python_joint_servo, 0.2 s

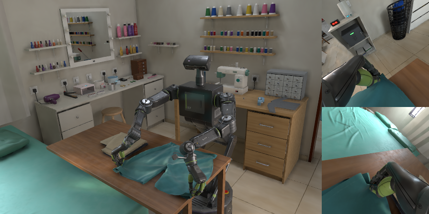R joints 87 6 -109 39 -117 71 -79, 707 -169 800, 12 6 -99, 57 -82 2, 1, tips 16 31 124, 22 46 124, 4 47 126, -13 47 122, -28 49 109. L joints 84 29 -95 51 51 -77 114, 687 356 817, 25 -6 -97, -19 -98 1, 0, tips 14 -37 126, 21 -50 125, 5 -52 126, -13 -47 122, -28 -49 110. Torso joints 326. Base. Camera 1557 911 1644, -72 -61 -34, -63 78 -5
right.servo_j([1.517, 0.113, -1.904, 0.687, -2.043, 1.234, -1.371])
right.gripper.move(0.001)
right.move_thumb(0.016, 0.031, 0.124)
right.move_index(0.022, 0.046, 0.124)
right.move_middle(0.004, 0.047, 0.126)
right.move_ring(-0.013, 0.047, 0.122)
right.move_little(-0.028, 0.049, 0.109)
left.servo_j([1.467, 0.510, -1.658, 0.890, 0.897, -1.348, 1.993])
left.gripper.move(0.000)
left.move_thumb(0.014, -0.037, 0.126)
left.move_index(0.021, -0.050, 0.125)
left.move_middle(0.005, -0.052, 0.126)
left.move_ring(-0.013, -0.047, 0.122)
left.move_little(-0.028, -0.049, 0.110)
torso.move(0.326)
base.move(0.000, 0.000, 0.000)

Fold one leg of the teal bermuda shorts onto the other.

right.servo_j([1.519, 0.129, -1.905, 0.699, -2.044, 1.229, -1.372])
right.gripper.move(0.000)
right.move_thumb(0.017, 0.044, 0.121)
right.move_index(0.020, 0.040, 0.121)
right.move_middle(0.005, 0.043, 0.124)
left.servo_j([1.459, 0.535, -1.652, 0.889, 0.869, -1.297, 2.008])
left.move_thumb(0.016, -0.056, 0.120)
left.move_index(0.020, -0.041, 0.122)
left.move_middle(0.004, -0.048, 0.123)
left.move_ring(-0.013, -0.048, 0.122)
